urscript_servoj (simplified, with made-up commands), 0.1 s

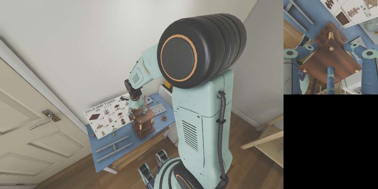R joints -1 11 120 -2 40 79, 376 -2 244, -1 -2 -100, 24 -97 2, 71, tips 0 -43 146, 37 22 146, -38 22 147. Torso joints 197. Base. Camera 44 167 811, 58 -37 -73, -54 -84 0
servoj([-0.0094, 0.1890, 2.0941, -0.0363, 0.6901, 1.3705])
rq_move(127)
set_thumb([0.000, -0.043, 0.146])
set_index([0.037, 0.022, 0.146])
set_middle([-0.038, 0.022, 0.147])
set_torso([0.197])
set_base([0.000, 0.000, 0.0000])

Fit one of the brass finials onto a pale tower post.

servoj([-0.0094, 0.1744, 2.0898, -0.0355, 0.7085, 1.3696])
rq_move(136)
set_thumb([0.000, -0.038, 0.147])
set_index([0.032, 0.019, 0.147])
set_middle([-0.033, 0.019, 0.147])
set_base([0.000, 0.000, -0.0001])
